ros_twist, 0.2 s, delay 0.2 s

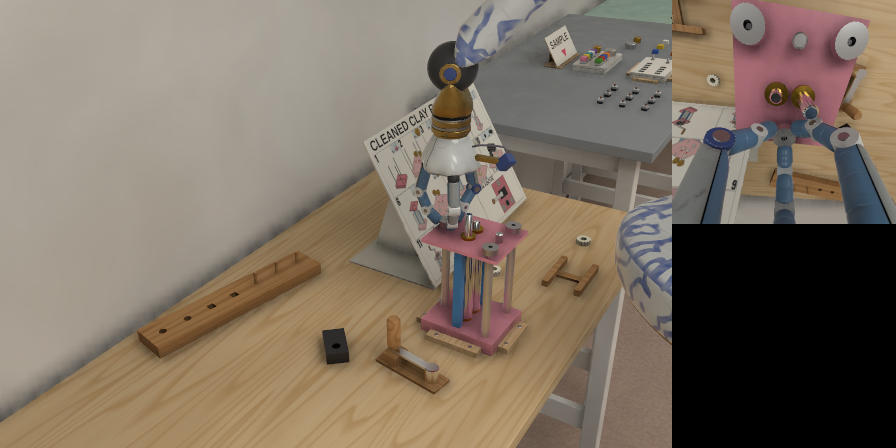R 371 322 196, -1 1 -100, -10 100 1, 20, tips 0 -17 145, 16 8 145, -16 10 145. Base. Camera -532 914 785, 80 -35 -48, -42 -90 -5

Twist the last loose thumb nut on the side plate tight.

twist: {linear: {x: -0.001, y: 0.000, z: -0.001}, angular: {x: 0.00, y: 0.02, z: -2.11}}
gripper: {position: 0.005}
thumb: {thumb_x: 0.000, thumb_y: 0.007, thumb_z: -0.002}
index: {index_x: -0.011, index_y: -0.002, index_z: -0.002}
middle: {middle_x: 0.002, middle_y: -0.006, middle_z: -0.003}
cmd_vel: {linear: {x: 0.000, y: 0.000}, angular: {z: 0.00}}
